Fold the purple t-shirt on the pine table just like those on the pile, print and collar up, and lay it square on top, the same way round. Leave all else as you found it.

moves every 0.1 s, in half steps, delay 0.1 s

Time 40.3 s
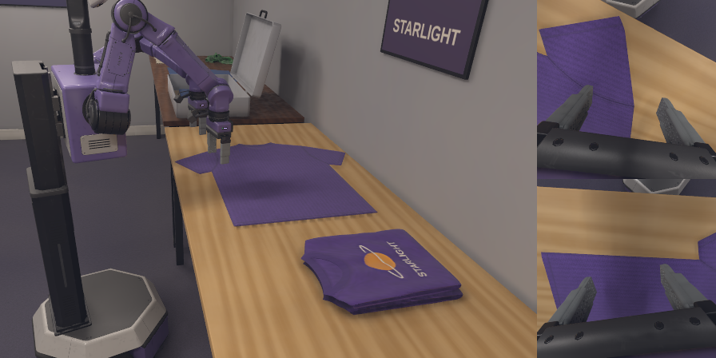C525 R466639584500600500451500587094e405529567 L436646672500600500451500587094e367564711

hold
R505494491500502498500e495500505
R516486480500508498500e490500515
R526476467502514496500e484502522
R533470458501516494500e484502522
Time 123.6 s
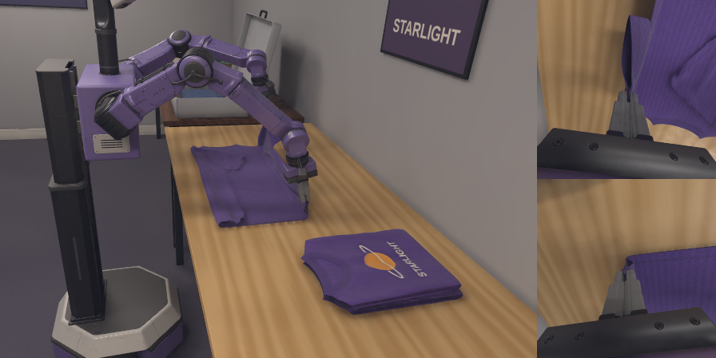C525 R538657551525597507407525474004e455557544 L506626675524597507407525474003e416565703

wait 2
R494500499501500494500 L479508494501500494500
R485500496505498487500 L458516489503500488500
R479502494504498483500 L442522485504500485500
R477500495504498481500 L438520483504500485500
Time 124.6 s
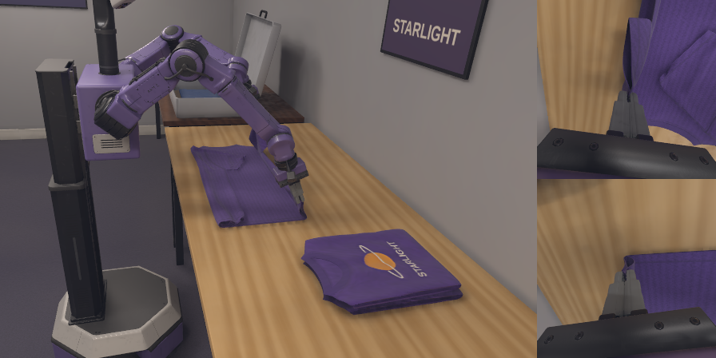C525 R534658550537592511411539475004e450552539 L493632671535593510410537475003e406562712

R481506496504500485500 L448534486503500488500
R481506496504500485500 L450536486503500488500
R483510496504500485500 L452540487505500487500
R485512494504500485500 L454542485505500487500
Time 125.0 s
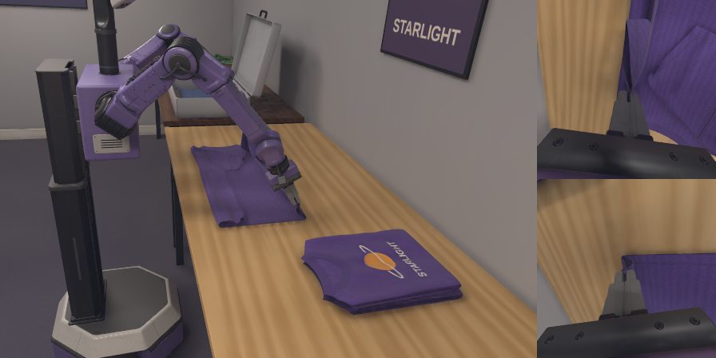C525 R531659549546588513415548476004e448550534 L484638669543590512414544476003e402562716

R485512494504500485500 L454546487504500485500
R485512496504500485500 L454546487504500485500
R483514496504500485500 L456548489505500487500
R486514498504500485500 L458546487503500488500
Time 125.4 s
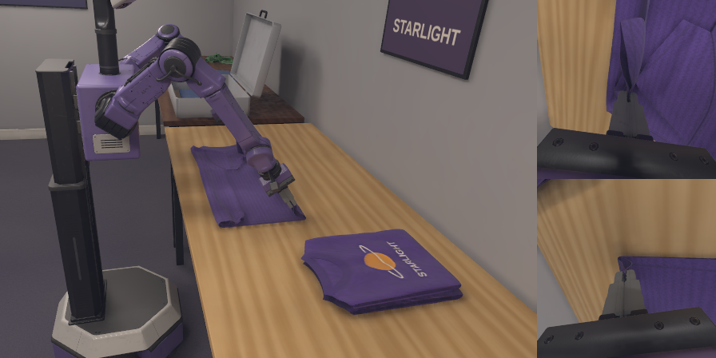C525 R528661548553583515420556477004e446550529 L476646666550585514418552477003e401562718

R487514495504500485500 L460544489503500488500
R488514497504500485500 L460540487503500488500
R488514497504500485500 L463538490505500487500
R488512497504500485500 L465536490505500487500
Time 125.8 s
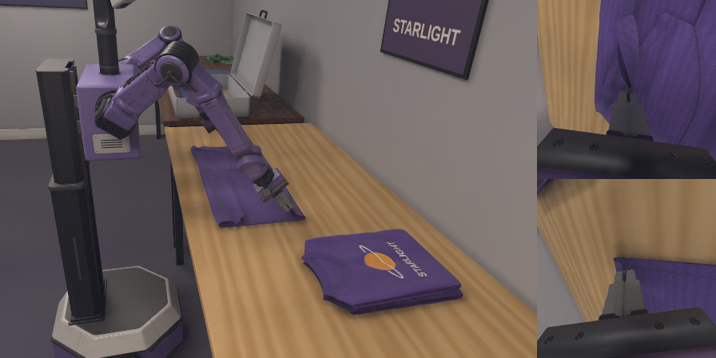C525 R526663548560578517425563479004e445552524 L468654664557581516422559478003e402564717

R490512497505500487500 L467534492503500490500
R490512497503500488500 L469532490503500490500
R490512497505500487500 L471530491503500490500
R490510497504500485500 L471530491505500487500
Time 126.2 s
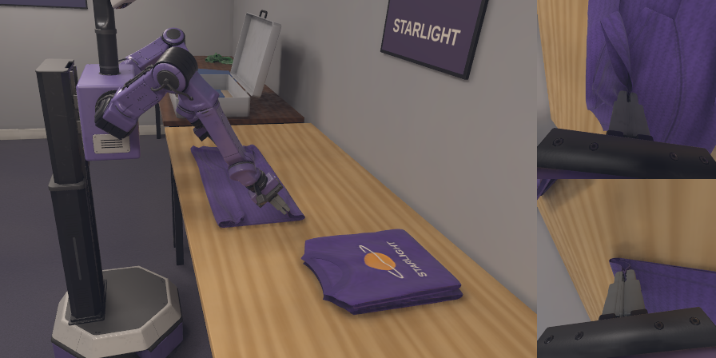C525 R524665547566573519430569480004e445555519 L463659663561577517426564479003e406566715

R492512497504500485500e495528460 L473528493503500490500
R492510497502500486500 L475526493503500490500
R494508499 L483516496
R496504500502500496500 L492508499
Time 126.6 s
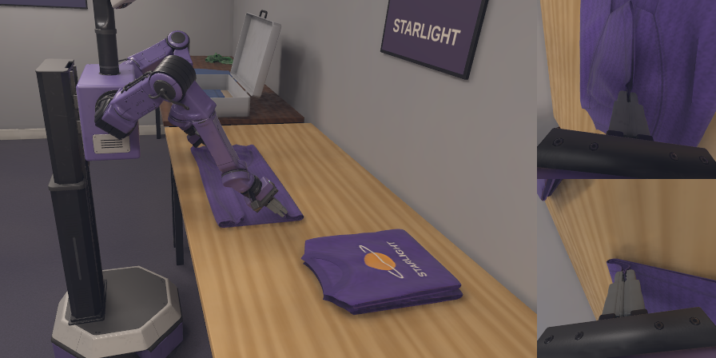C525 R522668547572566521437575482004e445560513 L458665661567572519431570480003e411568711

R500500500
hold
hold
hold
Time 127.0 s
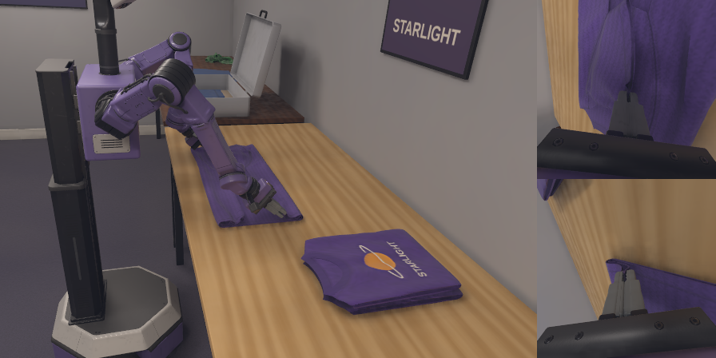C525 R522668547574564521438576482004e444561511 L457666661568571519432571481003e412568710

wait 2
R496500500 L496500498502498498500
R490500499 L492502497
R487500495 L487502495
R485500494 L487502495
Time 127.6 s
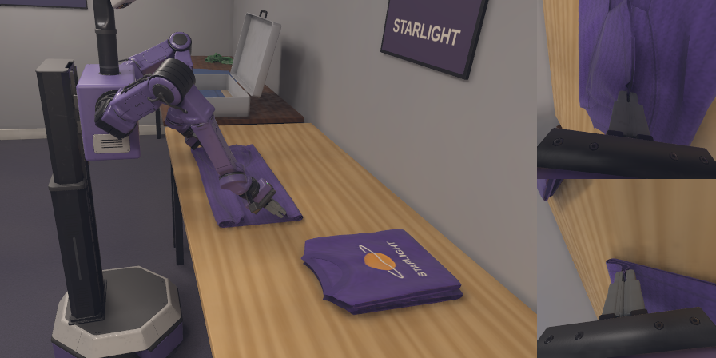C525 R521668547574564521438576483004e444561511 L456666661568570520432571481003e413568709

R485500496 L486502498
R485500496 L488502497500500498500
R488500497 L488502497
R487500495 L488502497
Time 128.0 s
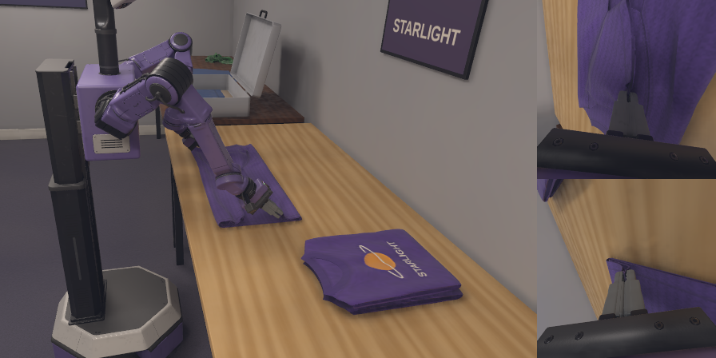C525 R519668546574564521438576483004e443560510 L454666660568570520433571481003e414569708

hold
hold
R498500500
hold
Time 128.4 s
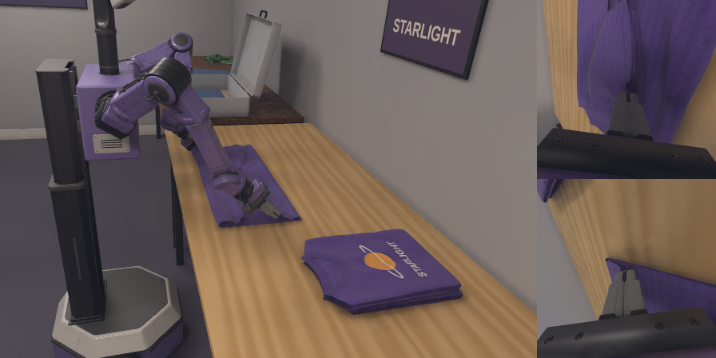C525 R517668545574564521438576483004e442560510 L452667660569570520433572481003e414569708

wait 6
R500498500500498498518 L500498498500500500519
hold
R500496500 L498498498
R498496500500500500500 L498498500500502502500
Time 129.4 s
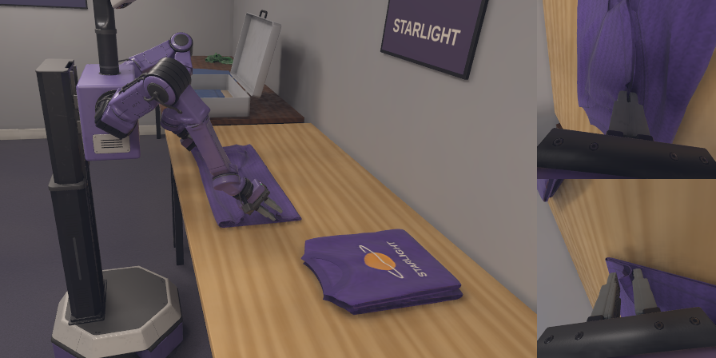C525 R517668545574564521438577482022e442560509 L452667660569570520433572481003e414569708

R498494500 L498496500498502504500
R496494498 L498496500499500506500
R488492497499500506500 L494496499497500508500
R475492493496500515500 L487496495497500512500
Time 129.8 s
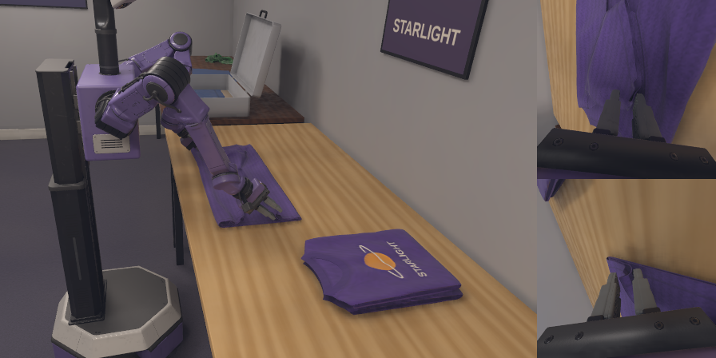C525 R517668545574564521439577482022e441559509 L452666660568571519432571481022e413568709

R462490488493500527500 L479496492494500519500
R454486487490500535500 L473498489495500525500
R456484487487500540500 L468496488491500529500
R463482490487500542500 L468494486492500531500
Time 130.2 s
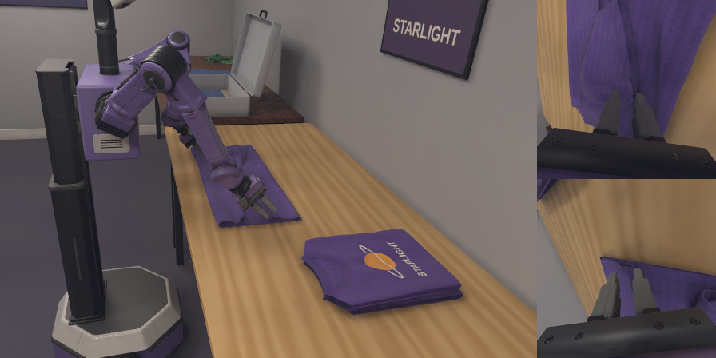C525 R511666543565574519429568480022e439552514 L449666658560578517425562479022e410567712

R477480493487500540500 L470492487490500533500
R489476495488500538500 L477492489490500533500
R498472496490500535500 L486488487490500533500
R500468496490500535500 L494480485490500531500
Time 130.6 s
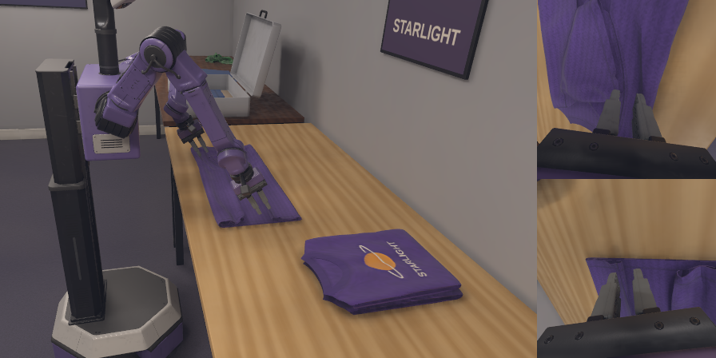C525 R506662542545588513415547475022e437543526 L444664656544589513414545476022e406567716

R499462494490500535500e500484554 L502470480492500531500
R499458494490500535500 L503460473492500531500
R499452494490500535500 L506452467492500533500
R501448494490500533500 L508446463490500533500
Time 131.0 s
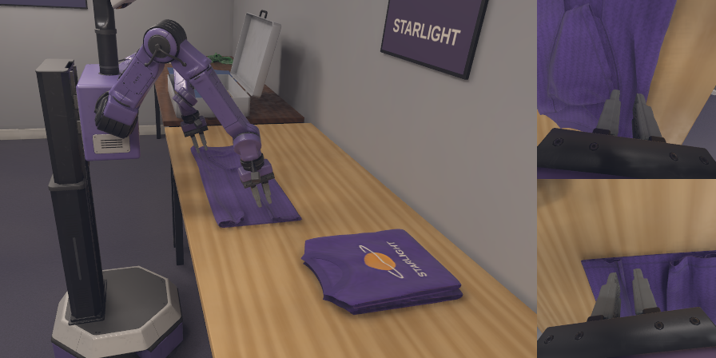C525 R506656541526596507407527473022e436540536 L443660653526596508407527474022e404566718

R501444492490500533500 L511438458490500533500
R501446492490500531500 L511438458490498533500
R501462494493500523500 L506454469493500523500
R500482496 L502478484495500513500
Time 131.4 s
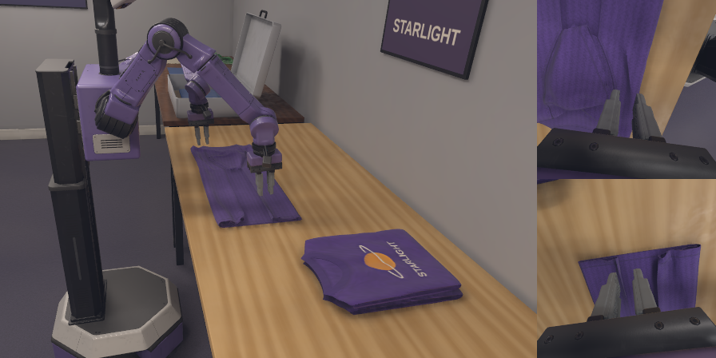C525 R506646540506600501404506472022e437539541 L445649646506600502404506473022e406565715

hold
hold
hold
hold
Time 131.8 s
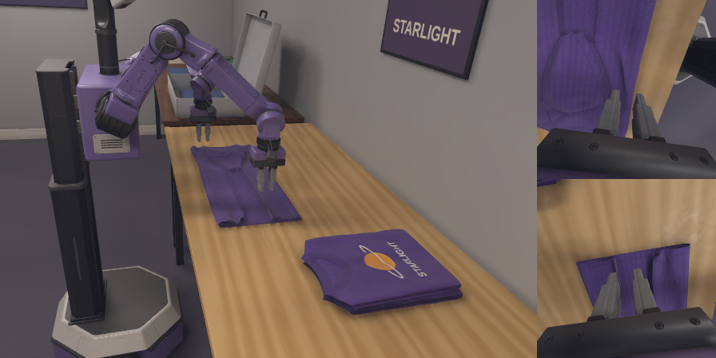C525 R506644540501600500404500472022e438540542 L445646644500600500404500473022e407565714

B500500495
B500500486
B500500473
R500500496 L500500498 B500500462
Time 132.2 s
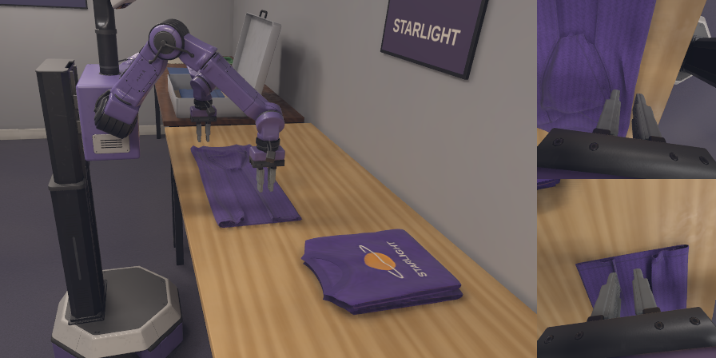C525 R505644538501600500404500473022e437540541 L446647643500600500403500474022e408565713

B500500452
R500500496 B500500443
L500500498 B500500435
R498498498 B500500428
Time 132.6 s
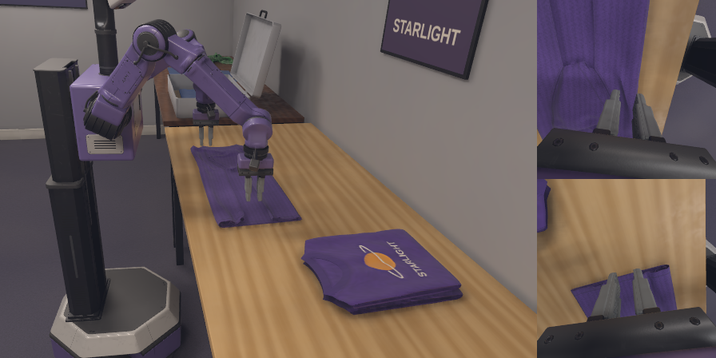C525 R496644520500600500401500486022e429540532 L450647632500600500401500486022e422565706

B500500422
R498500498 B500500417
L500500498 B500500414
B500500413
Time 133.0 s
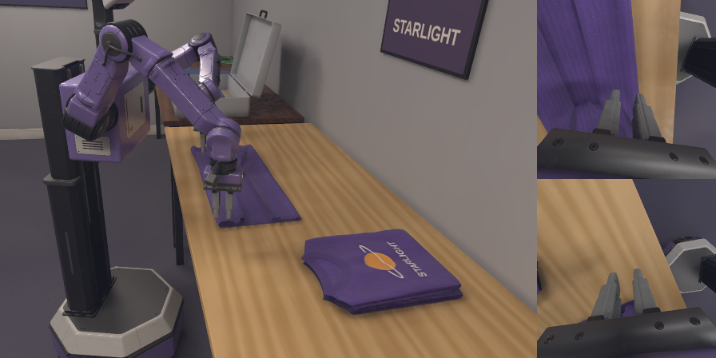C525 R475644493500600499400500507022e412540519 L454647612500600500400500508022e442565691

B500500414
B500500415
B500500418
B500500422
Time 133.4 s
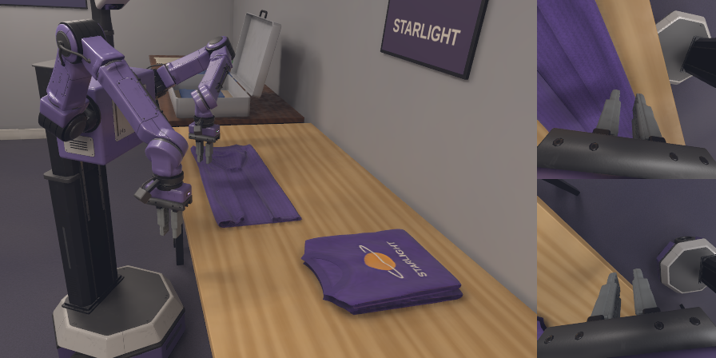C525 R445644469500600499405500530022e390540510 L453647590500600500405500531022e460565669

B500500429
B500500436
B500500445
B500500454
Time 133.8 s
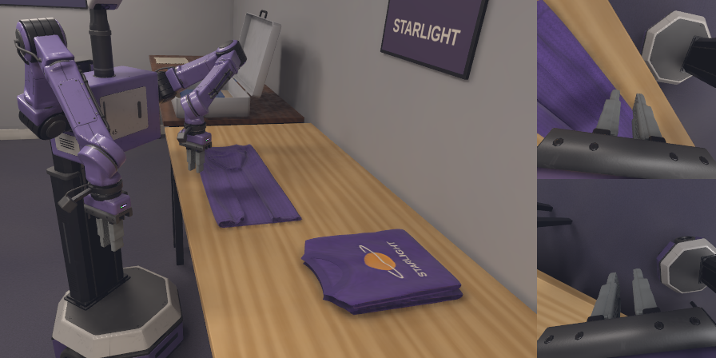C525 R419644456500600499412501547022e370540506 L449647573500600500412500548022e471565648

R502498502 L500498502 B500500464
B500500475
L502500504 B500500486
R504500502 B504500496
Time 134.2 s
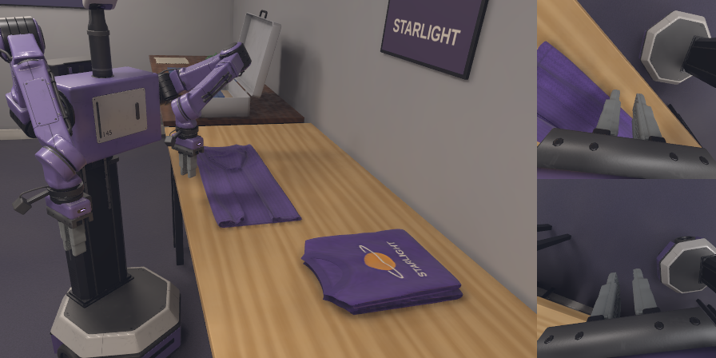C525 R399644450500600499419501558022e359540506 L444646562501600500419500559022e475565635

B516500500
B533500501
B548500500
B555500500
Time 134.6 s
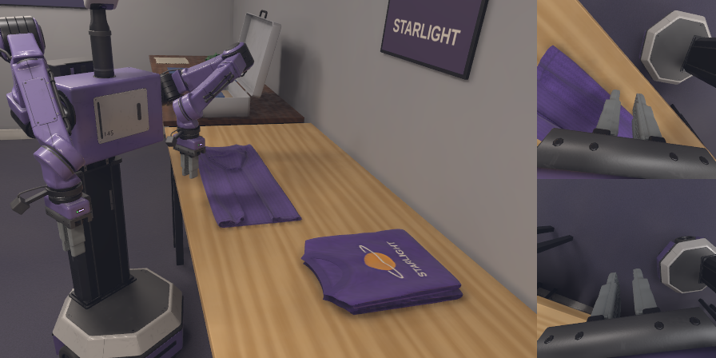C525 R402643447501600499419501559022e364540502 L447646560501600499420501560022e480565631

B554500500
B545500500
B530500500
B512500501
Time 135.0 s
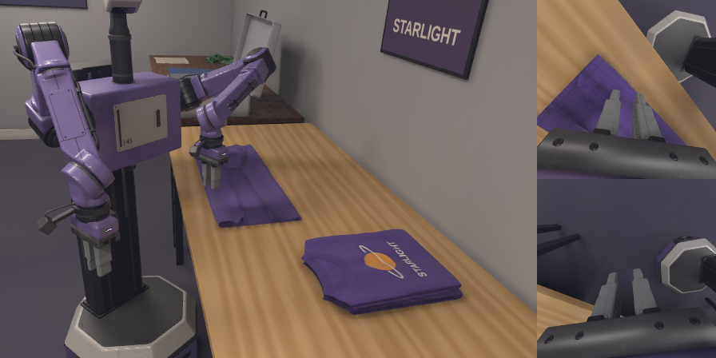C525 R421645433500600500419500559022e380540490 L466647546500600500420500560022e497565619

B501500509
B498500522
R498496504 B499500538
R508500501 B500500552
